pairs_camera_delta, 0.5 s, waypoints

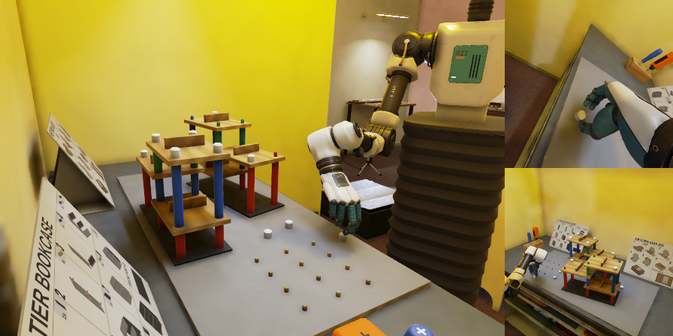R 235 149 872, -1 96 29, 32 28 -90, 31, tips 15 24 124, 24 70 125, 6 70 126, -10 40 66, -21 39 60. Base. Camera 450, 1 -96 -30

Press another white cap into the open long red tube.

position x=-1 y=+20 z=+6 grip=-14 thumb thumb_x=+0 thumb_y=+7 thumb_z=+0 index index_x=+0 index_y=-9 index_z=+0 middle middle_x=+0 middle_y=-10 middle_z=+0 ring ring_x=+0 ring_y=+0 ring_z=+0 little little_x=+0 little_y=+0 little_z=+0 | base forward=+0 left=+0 turn_left=+0.0
